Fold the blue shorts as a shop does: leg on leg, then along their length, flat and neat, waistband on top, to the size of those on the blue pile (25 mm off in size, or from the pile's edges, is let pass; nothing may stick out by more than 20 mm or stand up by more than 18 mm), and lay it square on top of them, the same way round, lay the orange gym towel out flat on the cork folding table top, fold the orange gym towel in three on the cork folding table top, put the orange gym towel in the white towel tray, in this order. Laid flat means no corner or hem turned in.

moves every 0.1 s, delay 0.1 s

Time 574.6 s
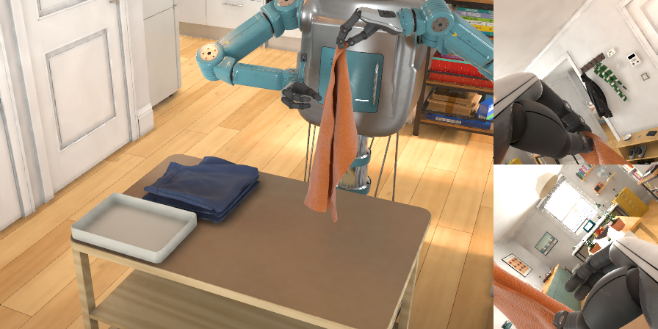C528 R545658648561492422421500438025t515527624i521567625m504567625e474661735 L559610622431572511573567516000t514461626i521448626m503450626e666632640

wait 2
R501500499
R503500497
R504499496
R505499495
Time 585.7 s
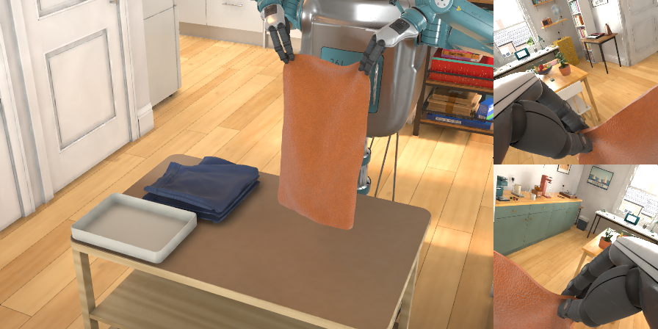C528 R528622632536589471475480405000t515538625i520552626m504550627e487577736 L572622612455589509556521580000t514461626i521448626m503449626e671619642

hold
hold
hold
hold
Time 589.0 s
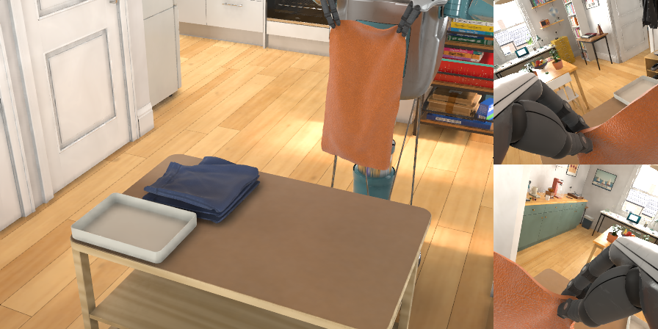C528 R567622710536589471475480405000t515538625i520552626m504550627e526577813 L611622689455589509556521580000t514461626i521448626m503449626e710619720

hold
hold
hold
hold
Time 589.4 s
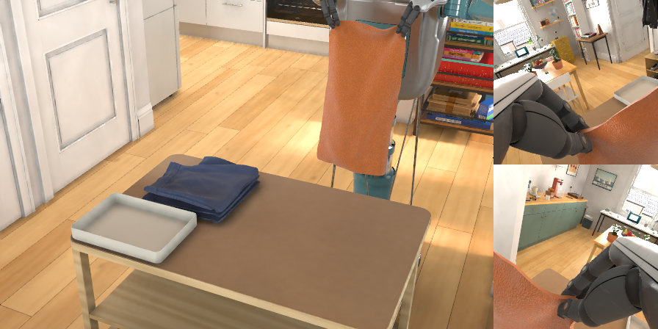C528 R567622710536589471475480405000t515538625i520552626m504550627e526577813 L611622689455589509556521580000t514461626i521448626m503449626e710619720

hold
hold
hold
hold
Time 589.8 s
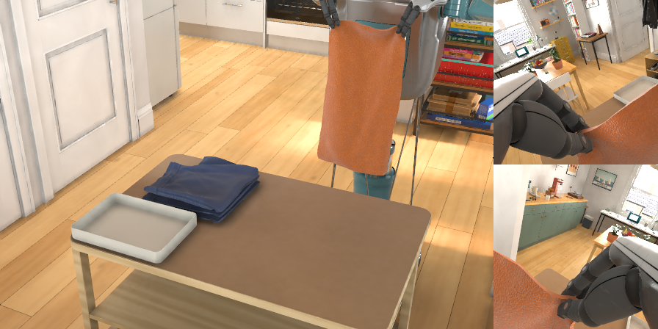C528 R567622710536589472475480405000t515538625i520552626m504550627e526577813 L611622689455589509556521580000t514461626i521448626m503449626e710619720

hold
hold
hold
hold
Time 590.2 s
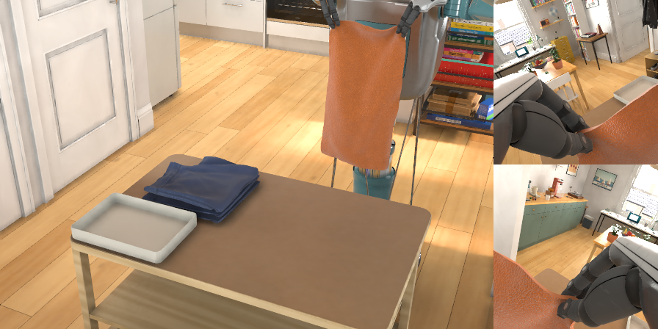C528 R567622710536589472475480405000t515538625i520552626m504550627e526577813 L611622689455589509556521580000t514461626i521448626m503449626e710619720

R500501500 L500501500
R500504500e493511497 L500504500e498508498
R500510499e486525495 L500509499e496518496
R499516499e484534493 L499515499e494525495
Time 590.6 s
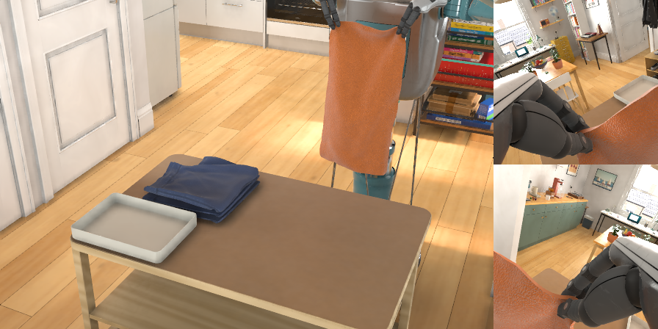C528 R567623710536589471475480405000t515538625i520552626m504550627e525578812 L611623689455589509556521580000t514461626i521448626m503449626e710620719

R499521499e484538493 L499521499e495529494
R500524499e485540492 L500525499e496532494
R500528500e485543491 L500528499e496535494
R500526500e488539492 L500526500e496532494
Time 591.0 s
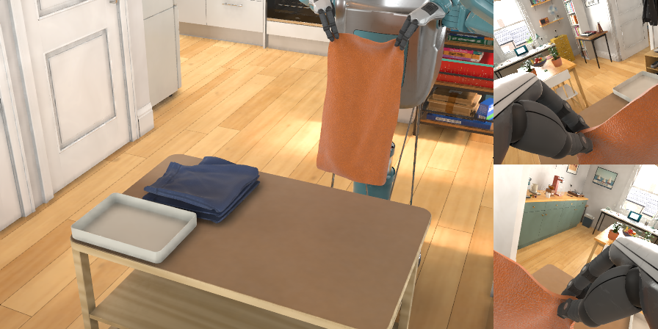C528 R567634709536589472475480405000t515538625i520552626m504550627e516599808 L611634689455589509556521580000t514461626i521448626m503449626e708636717

R499524499e490536493 L500524500e497529494
R500522500e491535493 L500522500501500500500e496527494
R500524500501500499500e491536492 L500524500e496528494
R500523500e492535492 L499523500e496528494
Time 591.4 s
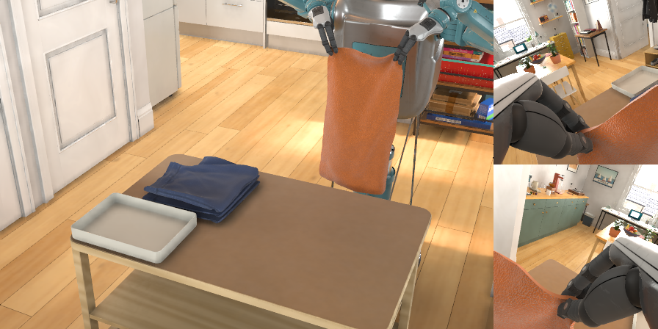C528 R566645709536589472475480405000t515538625i520552626m504550627e512614805 L611645689455589509556520581000t514461626i521448626m503449626e706649714

R500523499e492534492 L499523500e496528494
R500520500e493531493 L500521500e497526494
R500522500e493532492 L500521500e497526494
R500522500e493533492 L500522500e497526494
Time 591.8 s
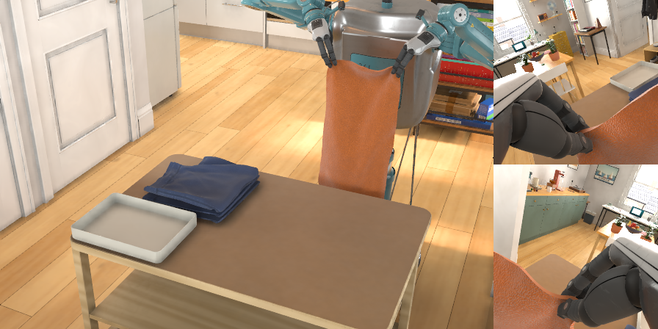C528 R566653709537589472475481405000t515538625i520552626m504550627e510624803 L611653689455589509556520581000t514461626i521448626m503449626e705657712

R500522500e493532492 L500521500e497526494
R500520500e494530492 L500520500e497524494
R500519500e494531491 L500519500e497524494
R501519500e494531491 L500519500e497524494
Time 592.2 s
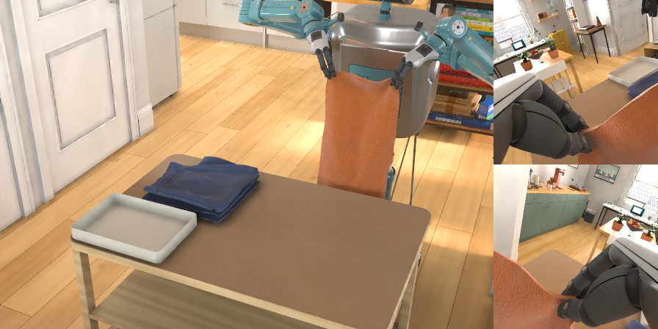C528 R566662709537589472475481405000t515538625i520552626m504550627e507638800 L611662689455589509556520581000t514461626i521448626m503449626e704668710

R501519501e494531491 L500519500e496524494
R500517501e495530491 L501518501e496523494
R500516501e495530490 L501515501e496522493
R500512501500500501500e496530488 L501512501e494520492
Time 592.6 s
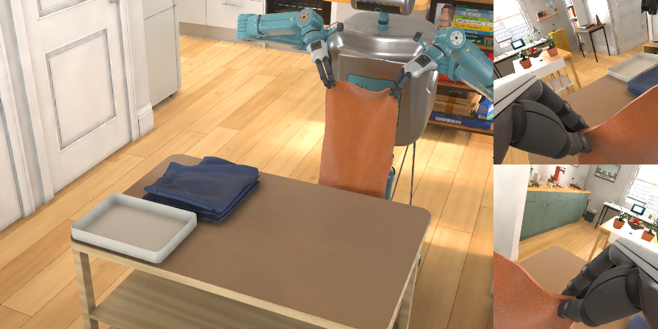C528 R566670709537589472475481405000t515538625i520552626m504550627e504651796 L611670689455589509556520581000t514461626i521448626m503449626e703678707

R501507501e498525489 L500507501499500500500e494514494
R501501501e499514493 L500501501e496506497
hold
hold
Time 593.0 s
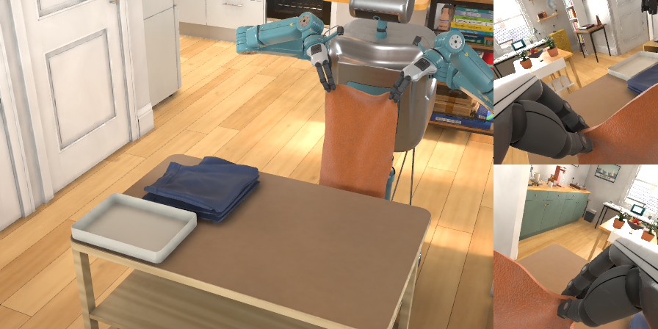C528 R567672710536589472475480405000t515538625i520552626m504550627e503661792 L611672689455589508556521580000t514461626i521448626m503449626e701684705

R500502499500500500500
hold
hold
hold
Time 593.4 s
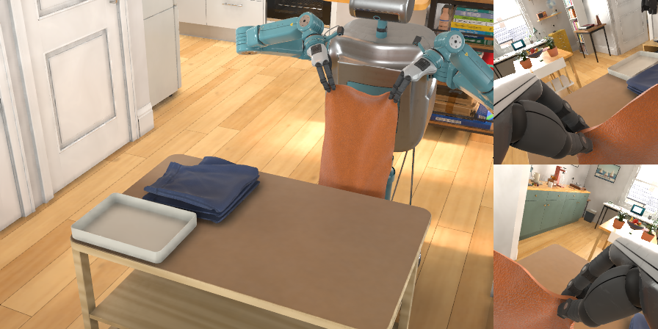C528 R567672710536589472475480405000t515538625i520552626m504550627e503661792 L611672689455589509556521580000t514461626i521448626m503449626e701684705

L500500500
hold
hold
hold
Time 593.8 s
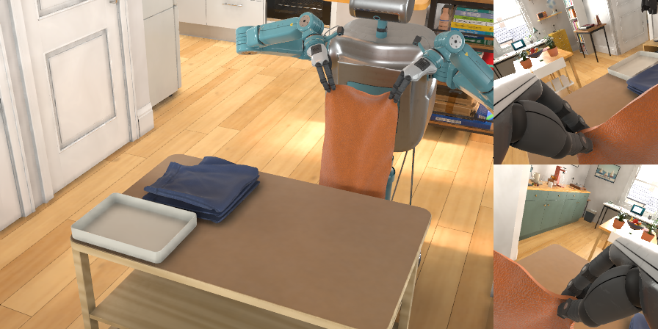C528 R567672710536589472475480405000t515538625i520552626m504550627e503661792 L611672689455589509556521580000t514461626i521448626m503449626e701684705

hold
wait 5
R499505500 L500505500
R499510500 L499510500
R498516500501501500500 L498516500501499499500
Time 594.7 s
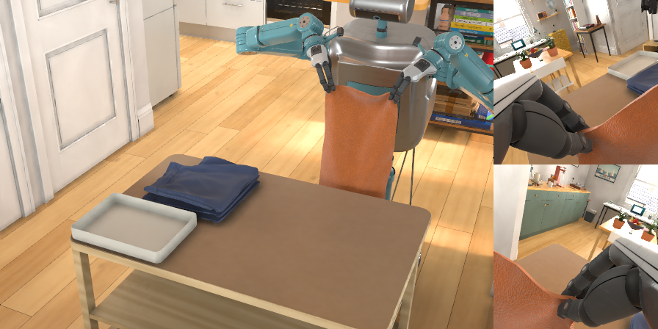C528 R566673710536589472475480405000t515538625i520552626m504550627e503662792 L611673689455589509556521580000t514461626i521448626m503449626e701685705

R497520499501502501500 L496520499501498498500
R495526498501503501500 L495526498501498498500
R494530497502503501500 L494530497501498498500
R494532496503503500500 L494532496500497498500
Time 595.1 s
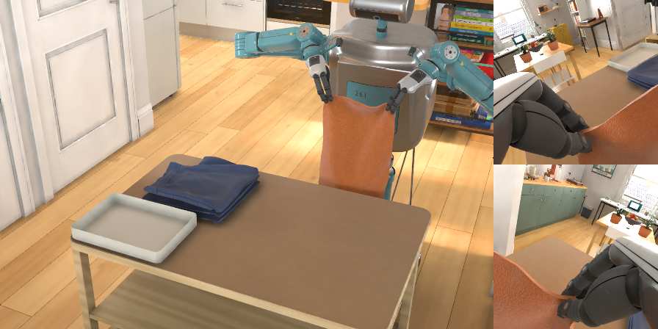C528 R565683709534590472472481406000t515538625i520552625m504550627e502665792 L609683689457590509554518582000t514461626i521448626m503449626e702689706

R494532496502503501500 L494532495500497498500
R493533495502503501500 L493532495501498497500
R493532494502503501500e499511500 L493532494501498497500
R492532493502503501500 L492531493501497498500
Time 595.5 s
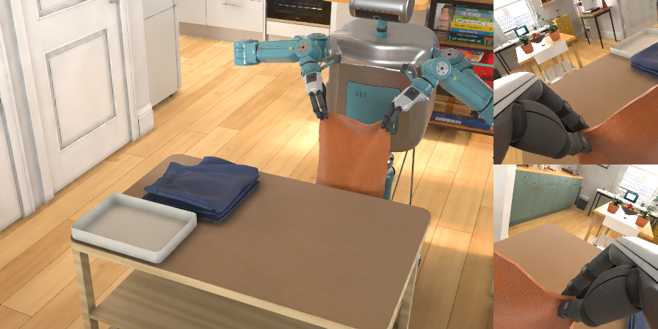C528 R562697707532591474469484406000t515538625i520552625m504550627e501672792 L607696687460591508552515584000t514461626i521448626m503449626e701695707

R492531493502502500500 L492531492501498498500
R492531491503501500500 L492531491502499498500
R491531490503501499500 L492531490503499498500
R491530488503500499500 L491530489
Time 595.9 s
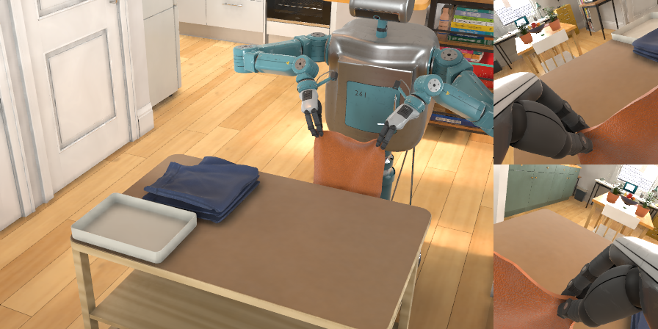C528 R559710704531592477466488407000t515538625i520552625m504550627e501678791 L603710683462592509550512586000t514461626i521448626m503449626e700700708

R490529487503500499500 L490529487502500499500
R489528485502500499500e503509495 L490528485503500499500
R489526484502500499500 L490527483503500499500
R488524481503500499500 L489525481502500498500
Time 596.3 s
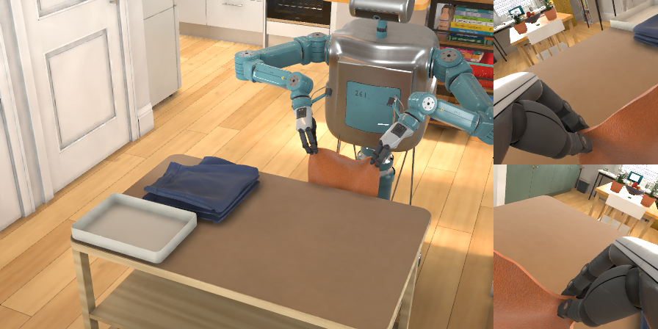C528 R554724697533592481466493406000t515538625i520552625m504550627e502684789 L599724676464592514550506586000t514461626i521448626m503449626e695707708

R488522479503500499500 L488522479502500498500
R488520476 L488519476502500499500
R487518475501500499500 L488517474
R487515473502500499500 L487515473501500499500
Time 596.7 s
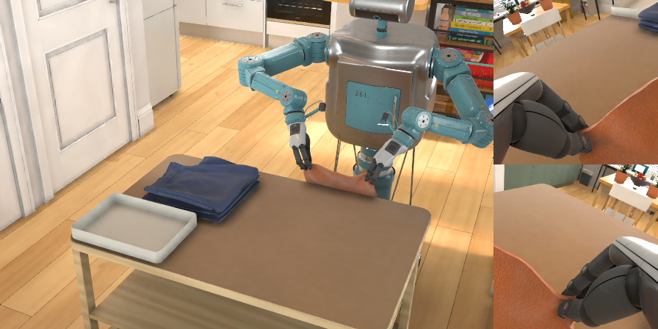C528 R549731689534593484466496406000t515538625i520552625m504550627e505687785 L594731668466593517551503586000t514461626i521448626m503449626e689708708

R488512473 L487513473501499499500e478495496
R489509475501501500500 L489510476501499499500
R491507479 L492507479
R493505484 L493505484500500500500
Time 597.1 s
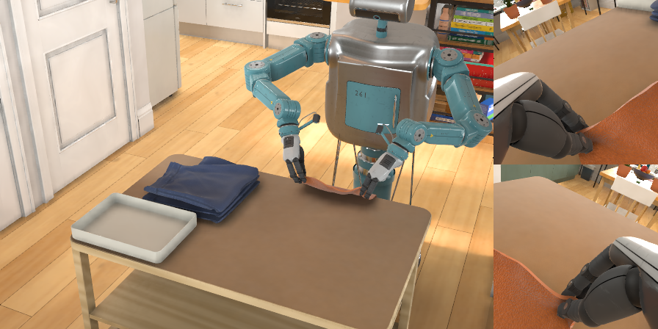C528 R544736678535593486466499406000t515538625i520552625m504550627e511689778 L589736657468593519550500586000t514461626i521448626m503449626e680707706

R495503488500500500500 L495503489500500500500
R497501494 L497501494
hold
hold
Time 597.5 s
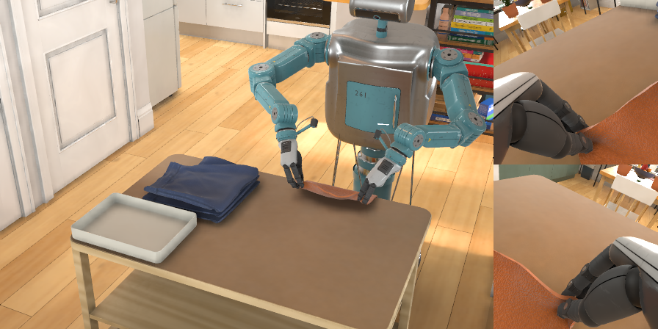C528 R542738674535593487466499406000t515538625i520552625m504550627e515690774 L587738653468593519551500586000t514461626i521448626m503449626e675706706

hold
L501500500
hold
hold
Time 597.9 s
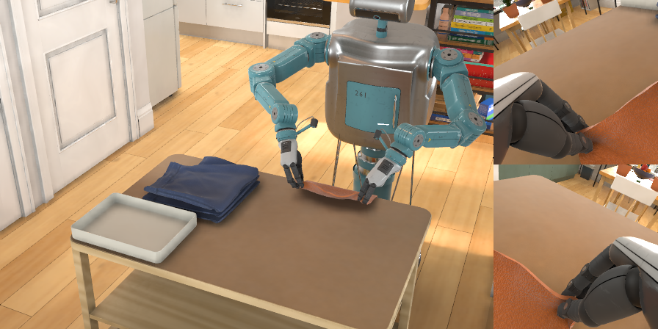C528 R542738674535593486466499406000t515538625i520552625m504550627e515690774 L588738653468593519550500586000t514461626i521448626m503449626e675706706

hold
B504500500
B513500500
B524500500
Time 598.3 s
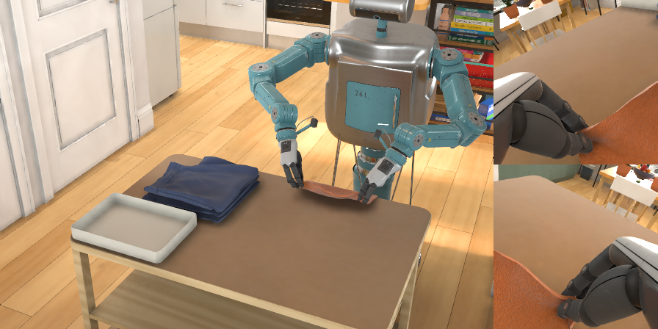C528 R542737673535593486466499406000t515538625i520552625m504550627e515690774 L587737653467593518550501586000t514461626i521448626m503449626e675706705

B534500500
B543501500
R500500499 B551501501
B557500501
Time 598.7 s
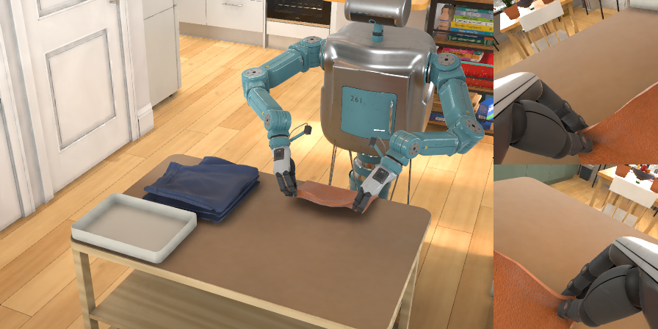C528 R534737655535593486466499406000t515538625i520552625m504550627e506690755 L579737635467593518550500586000t514461626i521448626m503449626e667706687

B561500500
B564500500
B566501501
B565501501
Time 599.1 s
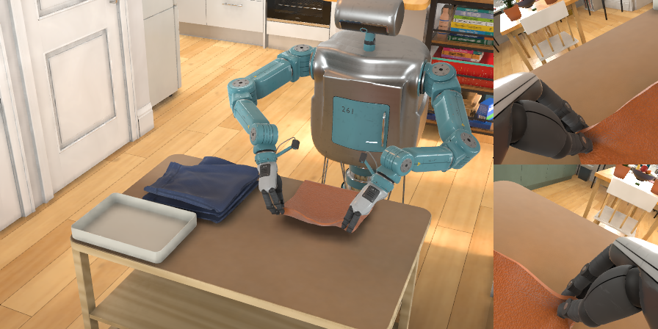C528 R523737629535593486466499406000t515538625i520552625m504550627e495690729 L568737609468593518550500587000t514461626i521448626m503449626e655706662

B563501500
B559500500
B554500500
B546500500
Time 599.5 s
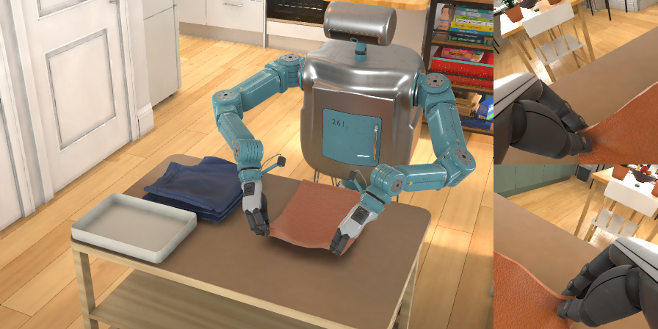C528 R513738607535593487466499406000t515538625i520552625m504550627e486690711 L558738587468593519550500587000t514461626i521448626m503449626e647706643

B538500500
B529500501
L500499501 B519501501
B508501500
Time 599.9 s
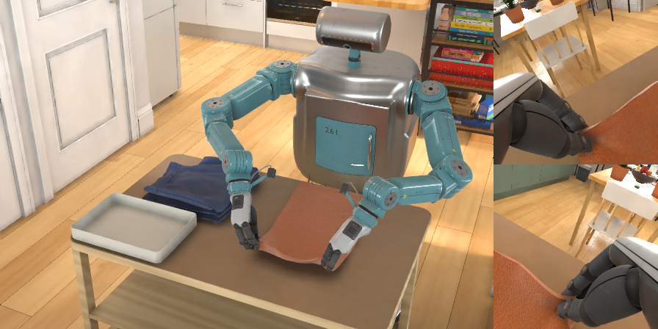C528 R506738593536593487466499406000t515538625i520552625m504550627e479690694 L552738573468593519550500587000t514461626i521448626m503449626e639706627

hold
hold
hold
hold
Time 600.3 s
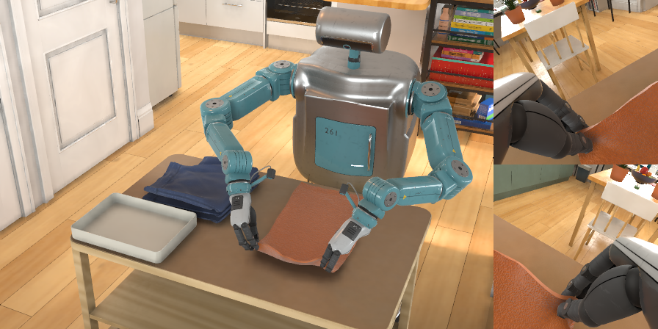C528 R506737592535593487466499406000t515538625i520552625m504550627e478690693 L551737572467593518550500587000t514461626i521448626m503449626e639706625

hold
hold
R500501499501500500500 L500501499500500499500
R499503498502500501500 L499503498501500498500
R499505497504500501500 L498504496502500497500
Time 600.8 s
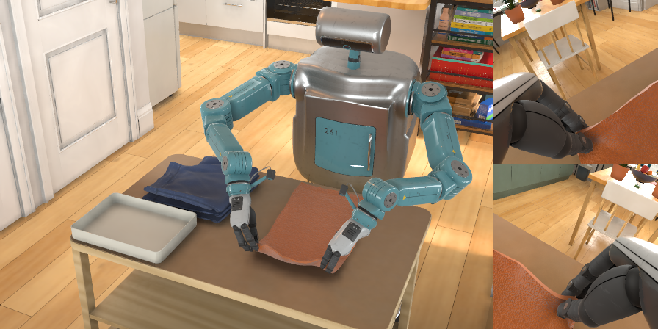C528 R506738592535593487466500406000t515538625i520552625m504550627e479690692 L551738572468593519550500587000t514461626i521448626m503449626e639706625

R497506496505500501500 L497506495502500496500
R498507494506500501500 L496508494502500495500
R497509493507500502500 L497508492503500494500
R497509493508500502500 L496509491504501493500
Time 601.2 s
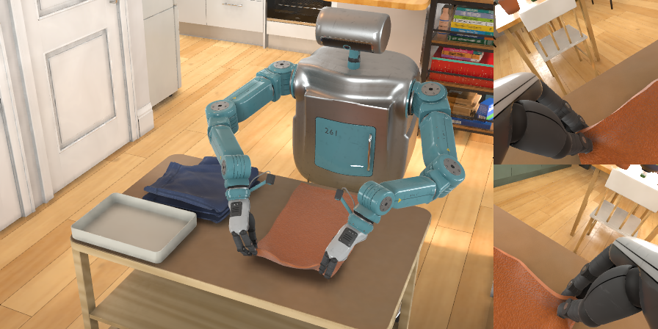C528 R505741590533594496466508406000t515538625i520552625m504550627e485690687 L550741569475594523550492586000t514461626i521448626m503449626e631703624

R496509493508500502500 L496509492504501492500
R497507493507500502500 L496508494504500493500
R498506494506500501500 L497506495503500494500
R499504495505500501500 L498504496502500496500
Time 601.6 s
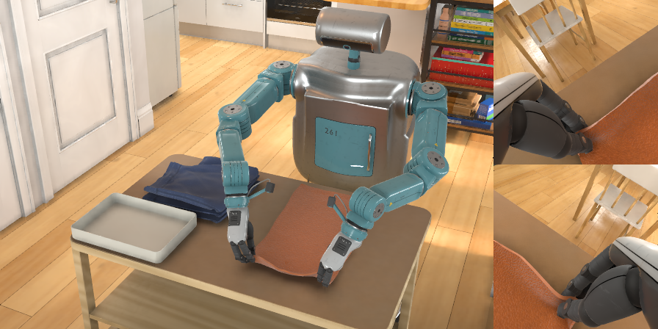C528 R504745588532595507466518408000t515538625i520552625m504550627e495689680 L549745566485595529549482585000t514461626i521448626m503449626e619697625

R499503497504500501500 L499503497502500497500
R499502498
hold
hold
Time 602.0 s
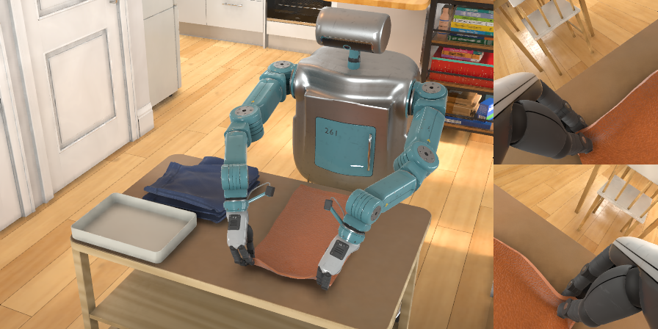C528 R503746587531594510466521408000t515538625i520552625m504550627e502689677 L549745566488594531549479585000t514461626i521448626m503449626e615695626

hold
hold
Re500504501
hold
R501500500e502509500
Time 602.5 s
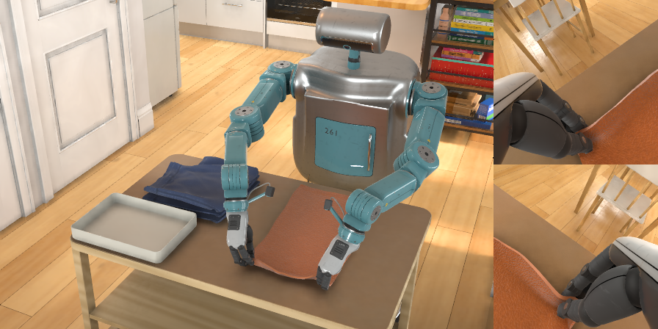C528 R503745587531595510466521408000t515538625i520552625m504550627e501690677 L549745566488594530549479585000t514461626i521448626m503449626e615695626

Re504510500
hold
Re505506500
Re506508499
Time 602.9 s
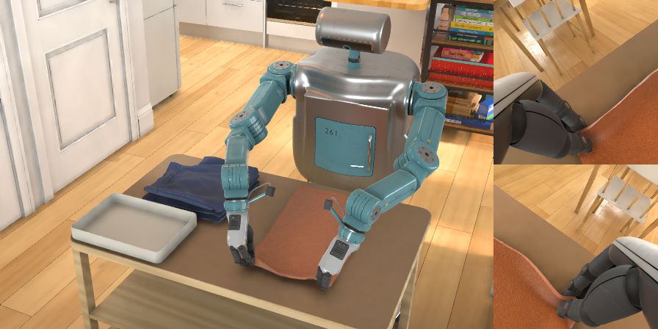C528 R503745587531595510466521408000t515538625i520552625m504550627e502692677 L549745566488594530549479585000t514461626i521448626m503449626e615695626

Re507508499
hold
Re507505499
hold
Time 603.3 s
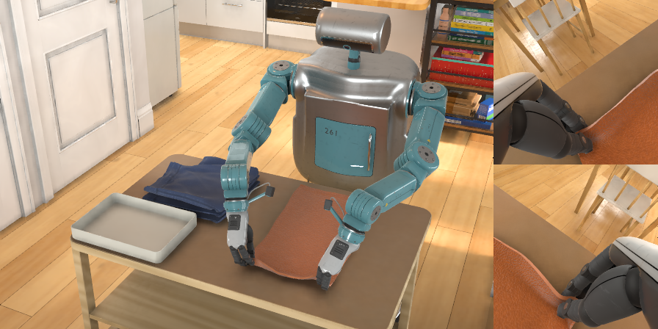C528 R503745587531595510466521408000t515538625i520552625m504550627e506696676 L549745566488594530549479585000t514461626i521448626m503449626e615695626

Re508505499 Lt502482494i499513495
Rt501510496i500497498m500499498 Lt502489496i500506497m501499498
R500500500t500495499i501511501m500513500 L499500499t501506499i501491500m501487500
Rt500483499i501520500m500520500 Lt501518499i500482500m501483500
